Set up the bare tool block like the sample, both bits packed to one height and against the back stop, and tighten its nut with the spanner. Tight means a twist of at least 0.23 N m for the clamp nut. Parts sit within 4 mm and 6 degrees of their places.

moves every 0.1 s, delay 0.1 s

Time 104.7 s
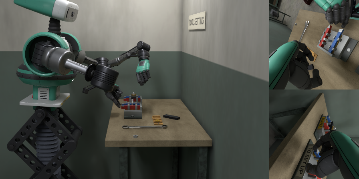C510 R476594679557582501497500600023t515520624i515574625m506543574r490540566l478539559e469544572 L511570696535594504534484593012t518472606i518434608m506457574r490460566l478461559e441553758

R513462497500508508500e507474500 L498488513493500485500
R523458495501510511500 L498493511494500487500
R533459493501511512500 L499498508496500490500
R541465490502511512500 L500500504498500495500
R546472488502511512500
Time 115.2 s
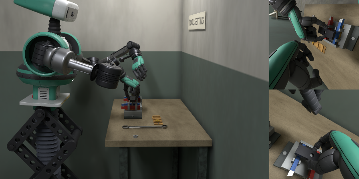C510 R494586678500598521600500502012t516530624i516567625m506545563r490543556l478542551e471545582 L511566702556583495530485594012t518472606i518434608m506457574r490460566l478461559e429553766

R499507500
R500510500
R500510499
R500509499
R500507500
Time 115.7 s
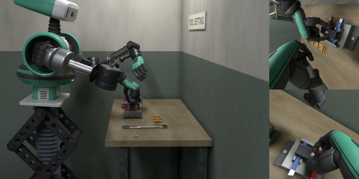C510 R494591678500598521600500502012t516530624i516567625m506545563r490543556l478542551e471547582 L511566702556583495530486594012t518472606i518434608m506457574r490460566l478461559e429553766

R500504500
hold
hold
R499501500t501507498i501492498 Lt499506501i499494500
Rt499500500i500499500 Lt499507501
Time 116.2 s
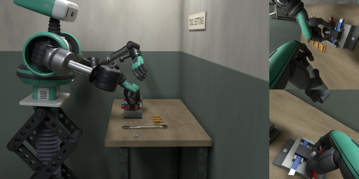C510 R494592679500598521600500502012t516530624i516568625m506545563r490543556l478542551e470547582 L511565702556583495530485594014t518473606i518433608m506456574r490460566l478461559e429553766

Rt500499500i500501500 Lt499505500
Rt500498500i500502500
Rt500498500i500502500
R500498500t500497500i500502500
R500490499500499501500t500493500i500505500m500499504r500499502l501498502
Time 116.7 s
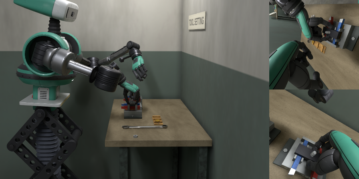C510 R494592678500598521600500502016t516527624i516571626m506545563r490543556l478542551e470548582 L511566702556583495530485594021t517478606i517428608m506456574r490460566l478461559e429553766

R498480497499498501500t499493500i499503500m500500506r500498506l500499503e504488498 L500500498
R492470492496495503500m500500506l501498505e505481495 L502504488500499502500
R485463486493491505500m500500506r500499503l500499503e504478491 L505509477500497505500
R477465479492489506500m500499505r500500502e501480486 L508513465501495508500
R470473472491489506500m500499504r500500502l500500502e498484481 L509516457501494511500
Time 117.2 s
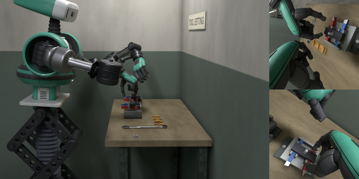C510 R488577672492599512599506513024t515520624i515574626m506544572r490540562l478540556e472539578 L513569693550586497527487595021t517478606i517428608m506456574r490460566l478461559e436556760

R467482468491489506500m500500502e496488479 L510518454501493511500
R466490469491490505500m500500501r500500502e495491480 L510518454501493511500
R472498475493492504500r500500502l501500502 L510519454500493511500
R481503483494494503500 L510518454499493511500
R490505491 L510520455499493511500
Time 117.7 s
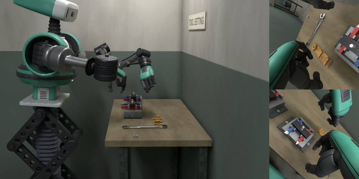C510 R473573658485599496595516527024t515520624i515574626m506543574r490540565l479540559e470535569 L518580669530595503517492598021t517478606i517428608m506456574r490460566l478461559e452559741

Rr500500501l500499501 L510520455499492511500
R500500500500499501500 L511520455498492510500
L510520455498492510500
L510520457497492510500
L509521460497492510500
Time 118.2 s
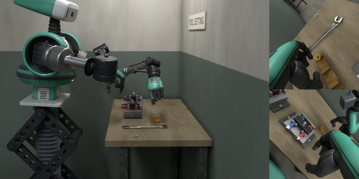C510 R472574657484599495594517528024t515520624i515574626m506543574r490540566l478539560e469535568 L523591645509600503504497600021t517478606i517428608m506456574r490460566l478461559e461560719

L508519469497494508500
L506514479498496505500
L503508490498497502500
hold
hold
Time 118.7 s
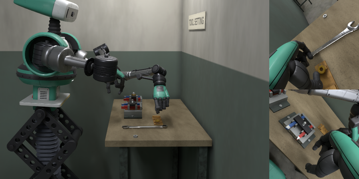C510 R472574657483599495594517528024t515520624i515574626m506543574r490540566l478539560e469535568 L526597635500600500497500600021t517478606i517428608m506456574r490460566l478461559e462559709

hold
L501510501
L502519501
L501521500
L500518500
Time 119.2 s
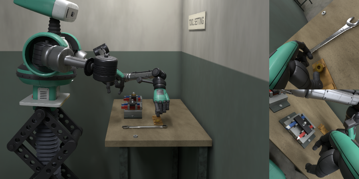C510 R472574657483598495594517528024t515520624i515574626m506543574r490540566l478539560e469535568 L526603635500600499497501600021t517478606i517428608m506456574r490460566l478461559e461561708

L500515500
L500511500
L500508500
L499507500
hold
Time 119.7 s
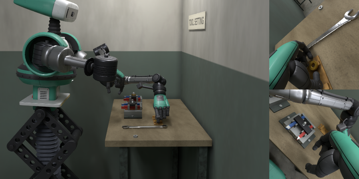C510 R472574657483599495594517528024t515520624i515574626m506543574r490540566l478539560e469535568 L526609635500600499497501600021t517478606i517428608m506456574r490460566l478461559e460563707

L500501500
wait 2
R500500500 L500503500
L500504500
hold
L500504501
hold
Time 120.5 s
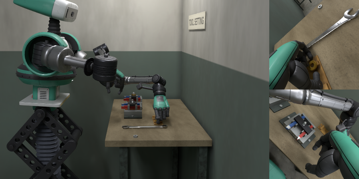C510 R472574657484599495594517528024t515520624i515574626m506543574r490540566l478539560e469535568 L526609635501600500497500600022t517479607i517428608m506456574r490460566l478461559e460562707

hold
L500498501
L500492501
L501492500t500501500
hold
hold
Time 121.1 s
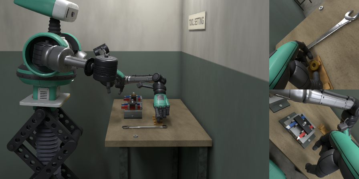C510 R472574657483598495594517528024t515520624i515574626m506543574r490540566l478539560e469535568 L526607635500600499497501600022t517479606i517428608m506456574r490460566l478461559e461562707

hold
Lt500497500i500503500
Lt501495500i501505500
hold
Lt500497500i500505500
Lt500498500i500505500
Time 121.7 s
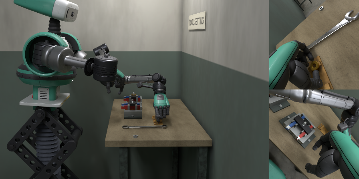C510 R472574657483599495594517528024t515520624i515574626m506543574r490540566l478539560e469535568 L526607635500600499497501600015t517475607i517433608m506456574r490460566l478461559e461562707

Lt500498500i500505500
Lt500497500i500505500
Lt500497500i500505500
Lt500500499i500501500
Lt500498498i500503498m500500499r500500499l500500499
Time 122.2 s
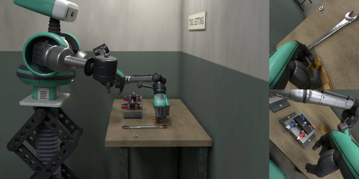C510 R472574657483599495594517528024t515520624i515574626m506543574r490540566l478539560e469535568 L526607635500600499497501600011t517473607i518438609m506456574r490460566l478461559e461562707

Lt501497498i501503497m500500497r500500497l501500497
Lt501496499i501505498
Lm500500497r500500497
Lm500500497r500500497l500500498
Lt499497498m500500497l500500498
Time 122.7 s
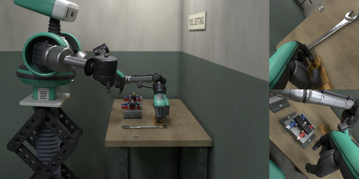C510 R472574657483599495594517528024t515520624i515574626m506543574r490540566l478539560e469535568 L526607635500600499497501600010t518472607i518437608m507456570r490460562l479461556e461562707

L500499500m500500497r500500497l500500498
L500498500m500500497l500499498
L500495500
L499492501500501500500i501506497m500499498r500499498l500499498
L495488506500503500500
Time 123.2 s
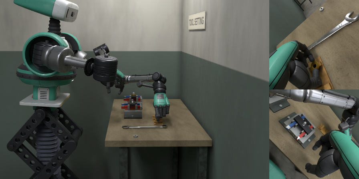C510 R472574657483598495594517528024t515520624i515574626m506543574r490540566l478539560e469535568 L526605635500600499498501600010t518472607i518437609m507456566r490460559l479459553e461562708

L491483512500506500500e502496515
L485480521500510500500m500500499r499498499
L480479530500513500500
L475481535500515501500
L474481537500515501500
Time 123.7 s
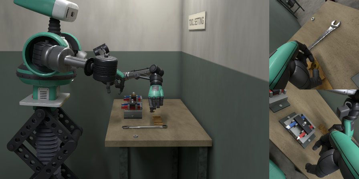C510 R472574657483598495594517528024t515520624i515574626m506543574r490540566l478539560e469535568 L517596647501600499517501599010t518472607i518437609m507456564r490458557l478459552e459562720

L474482538500515501500
L473484538501515501500
L473486538501515501500
L473488538500515501500
L474490537500514502500
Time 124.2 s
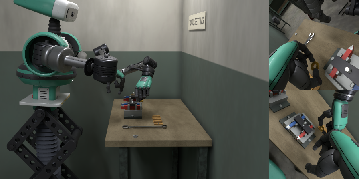C510 R472574657483598495594517528024t515520624i515574626m506543574r490540566l478539560e469535568 L503587667502600499542500591010t518472607i518437609m507456564r490458557l478459552e453562736

L477492533500513502500
L483498525500509501500
L489502516500505501500
L494502508
L498501502501501501500
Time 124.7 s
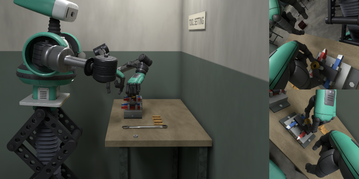C510 R472574657483598495594517528024t515520624i515574626m506543574r490540566l478539560e469535568 L494586678501600499555501584010t518472607i518437609m507456564r490458557l478459552e448562744

L500500500
hold
L500500500
L500503500
L500507500
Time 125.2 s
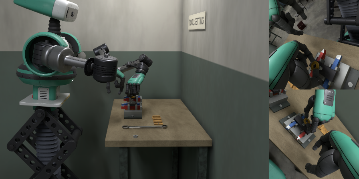C510 R472574657483599495594517528024t515520624i515574626m506543574r490540566l478539560e469535568 L495587678500600500555500584010t518472607i518437609m507456564r490458557l478459552e448562744

L500507500
L500506501
hold
hold
hold
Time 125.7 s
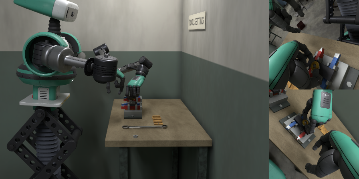C510 R472574657483599495594517528024t515520624i515574626m506543574r490540566l478539560e469535568 L495589679500600500555500584010t518472607i518437609m507456564r490458557l478459552e447563744

L500503499
L500507499
L499508500
L499506500
L500503500
hold
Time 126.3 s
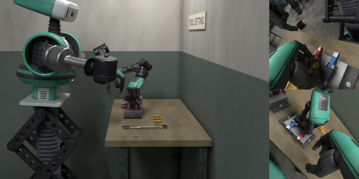C510 R472574657483598495594517528024t515520624i515574626m506543574r490540566l478539560e469535568 L494593679500600500555500584010t518472607i518437609m507456564r490458557l478459552e446564744

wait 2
Rt500499500i500502500
Rt500492501i500509501
Rt500481501i500521501
Rt500473499i500525499
Rt500476498i500522497
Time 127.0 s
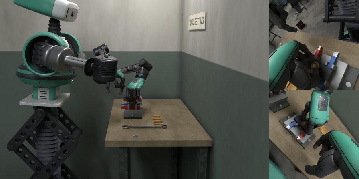C510 R472574657483599495594517528044t515507626i515589627m506544574r490540566l478539560e469535568 L495593679500600500555500584010t518472607i518437609m507456564r490458557l478459552e446564744

hold
hold
hold
hold
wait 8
R502501491500503499500t500509501i500496501 L500500500t499499499i501504498
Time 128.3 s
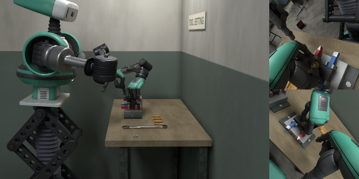C510 R472574657483598495594517528071t515488623i515604624m506544574r490540566l478539560e469535568 L495593679500600500555500584010t518472607i518437609m507456564r490458557l478459552e446564744

R506503481500506499500t500515501i500490501 L500501500t500499500i500501500
R510507469500509498500t500515499i500488501 Lt500501500i500499500
R513510460500511497500t500512494i500491499 Lt500502500i500498500
R513513454500512497500t500511487i500491491 L499499499t500503500i500497500
R514514453500512497500t501510484i501489484 L499497500t499507501i499493500m500501504r500501502l500501502
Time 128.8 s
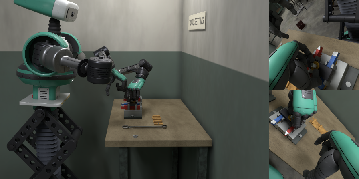C510 R477577643486599498598514514045t515507621i515590625m506544574r490540566l478539560e460537552 L495593679500600500555500584012t517473607i518436609m507456564r490458557l478459552e446564744

R514515454500513497500t501509488i501490484e467498463 L501491501499500499500t499506499i499492499m500500506r500501504l500501504
R514515454500513497500t501512494i501491490e466496467 L504484503498499499500t499504499m500501507l500501503
R514516454500513497500t501508499i501494498e465496471 L510475506494497498500t500501499m500500506
R515516454499513497500t500501499i501498498r500500499l500500499 L516467510489495497500r500500502l501500502
R515516454499513497500i500498500r500499500l501500500 L523461514486495496500r500500502
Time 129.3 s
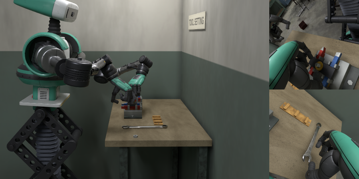C510 R486586618492600501599508491021t517523607i516574608m506544574r490540566l478539560e442535535 L498585680503600493553504585022t517479606i517427608m507457573r490459561l478460556e447562746

R514517455499513497500t500500499i500496499r500499500 L528461517485495495500r500500502
R514517455499513497500t500502500r500500501 L530463517485495495500m500500501r500500502l500500502
R515517455499513497500t500503500 L529468516486495495500r500500502
R514518456499513497500t500501500r500501500 L524478513490496496500
R513518459499512497500t500504499i500496499m500500499r500500498l500501498 L517489510493498497500r500501501l501500501e503493502
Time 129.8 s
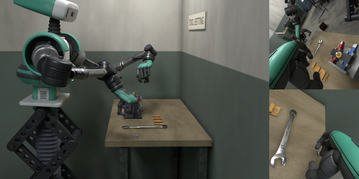C510 R494595594497600501594503467019t517523606i517570607m506544574r490540567l479539560e428533527 L512565688513594468546523586022t517479606i517427608m507456574r490459565l478460559e449557747

R510515467499510497500t500499500i500499500m500500501r500500499l500501500 L509495505497499498500r500501501e502496502
R507512477499507498500t500502499i500497499m500500499r500500499l500500499 Le500499501
R503507489499504499500t501500501i500501501m500500501r500500501l500500501 L500500500r500500501
R501502497
R500500500
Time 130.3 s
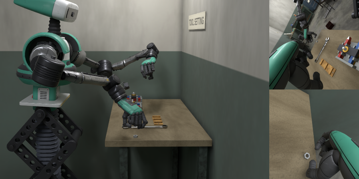C510 R499602581500600500589500455016t517525606i517568607m506543574r490540566l479539559e425533526 L516563690516592465545525586022t517479606i517427608m507456574r490460566l479461559e450556747

Ri500501500
R500501500500499500500
R501510502500495500500
R502519503500491500500
R501520502
R500517500500498500500
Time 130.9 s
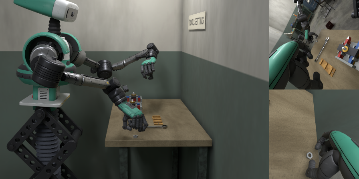C510 R500607581500600500592500462017t517525607i517569608m506544575r490540566l479539560e425535527 L516564690516592465545525586022t517479606i517427608m507456574r490460566l479461559e450556747

R500512500
R500508500
R499504500
hold
Rt499500500
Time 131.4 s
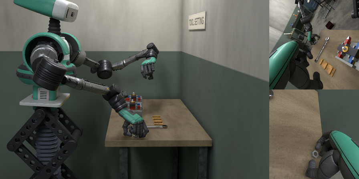C510 R500611581500600500593500462017t517525606i517570607m506544575r490540566l479539560e425536527 L516563690516592465545525586022t517479606i517427608m507456574r490460566l479461559e450556747

hold
Rt499499500
R500501500i499500501
R500500500
R500500499500501500500i499500502
Ri499501502
hold
R499501500
Rt501503500i500498501
Rt501505500i501495500
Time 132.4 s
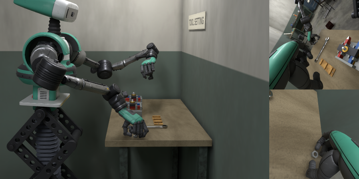C510 R500611581501600500592499462017t517524606i517569608m506544575r490540566l479539560e425536527 L516564690516592465545525586022t517479606i517427608m507456574r490460566l479461559e450556747

hold
Rt500503500i500495500
Rt500502500i500495500
Rt500502500
Rt500503500i500495500
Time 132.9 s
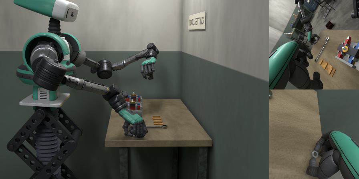C510 R500611581501600500592499462008t517530606i518562607m506544575r490540566l479539560e425536527 L516564690516592465545525586022t517479606i517427608m507456574r490460566l479461559e450556747

Rt500503500i500496500
Rt500499500i500499500
Rt500502499i500498499m500500498r500500498l500500499
Rt501503498i501497498m500500497r500500497l500500497
Rt501504498m500500497
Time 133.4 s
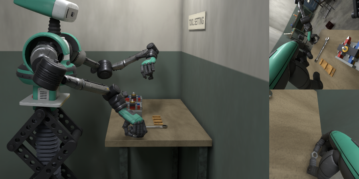C510 R500611581501600500592499461006t517531606i518560607m506544573r490540565l479539559e425536527 L516564690516592465545525586022t517479606i517427608m507456574r490460566l479461559e450556747

Ri501496499m500500497r500500497l501500497
Rm500500497r500500497l501501498
Rm500500497l501501498
R500499500m500500497r500500497l500500498
R500498500
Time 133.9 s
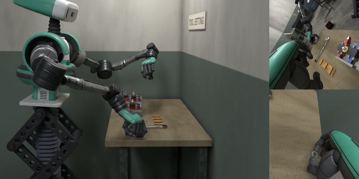C510 R500611581501600500592499461005t518532606i519560608m507544569r490540561l479540555e425536527 L516563690516592465545525586022t517479606i517427608m507456574r490460566l479461559e450556747

R500496500t499502499m500500497r500501498l500500498
R500493502
R499488509500498500500
R499485519500497500500m500501499r500501499l500501499
R499483532500496500500e519502507
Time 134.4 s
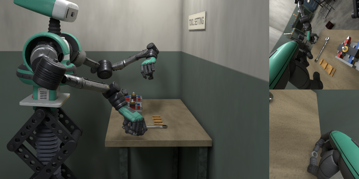C510 R499607584501600500593500463005t518532606i519560608m507544565r490541559l479540553e426536527 L516563690516592465545525586022t517479606i517427608m507456574r490460566l479461559e450556747

R499483544500494500500
R499483550500493501500
R499485552500494501500
R499486553500494500500
R498487553500493500500e538509530
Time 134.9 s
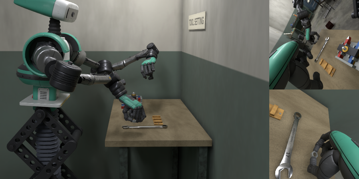C510 R498599608500600500596500473005t518532606i519560608m507545565r490542558l478541552e444541537 L516564690516592465545525586022t517479606i517427608m507456574r490460566l479461559e450556747

R498487553500493500500e537506533
R498487553500493500500e535506536
R498488554500493500500e533507539
R499489553500493500500e530506542
R499490553501494500500e527504543
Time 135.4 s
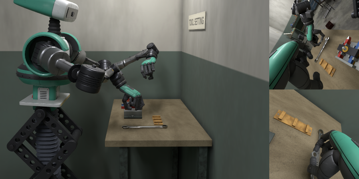C510 R497592637500600499599500486005t518532606i519560608m507545565r490542558l478541552e462544558 L516564690516592465545525586022t517479606i517427608m507456574r490460566l479461559e450556747

R498490554501494500500t500502499i500495497r499501499e524502545
R498491554500493500500e521501547
R498491553500493499500e517499547
R498493550501494499500e512499544
R498495546501494500500
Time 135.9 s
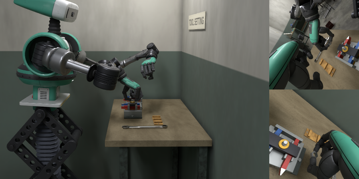C510 R495588665500600499600500498005t518532606i518560608m507545565r490542557l478541552e472544583 L516564690516592465545525586022t517479606i517427608m507456574r490460566l479461559e450556747

R499498534501496500500
R499502521
R500502510500499499500
hold
hold
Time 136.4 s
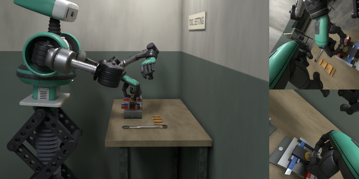C510 R495587679500600499600500503005t518532606i518560608m507545565r490542557l478541552e473545593 L516564690516592465545525586022t517479606i517427608m507456574r490460566l479461559e450556747

R500500499501500500500
hold
hold
R500503500500501500500
R500506500500502500500
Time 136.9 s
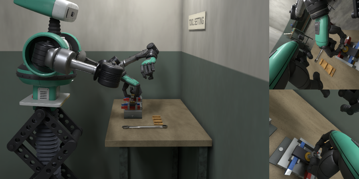C510 R495588679500600500600500503005t518532606i518560608m507545565r490542557l478541552e472545592 L516564690516592465545525586022t517479606i517427608m507456574r490460566l479461559e450556747

R500507500
R499506500
hold
R500501500
hold
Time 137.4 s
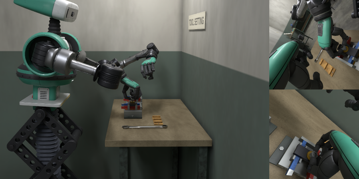C510 R495591679500600500600500501005t518532606i518560608m507545565r490542557l478541552e472547592 L516564690516592465545525586022t517479606i517427608m507456574r490460566l479461559e450556747

hold
R500501500500498500500
R500503500500497500500
hold
hold
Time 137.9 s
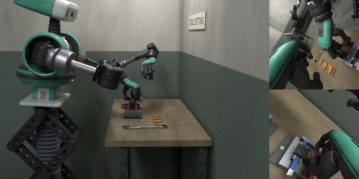C510 R495591679500600500600500504005t518532607i518560607m507545565r490542557l478541552e472547592 L516564690516592465545525586022t517479606i517427608m507456574r490460566l479461559e450556747

hold
Lt513493503i500493503m499500505r500500501
Lt537475501i500472509m498489532r500500517l500501506
Lt548455490i504446500m497446551r496473548l497494528
Lt537441475i507445490m498403529r492422546l488461544
Lt508441466i508460482m500403494r493402516l479424524
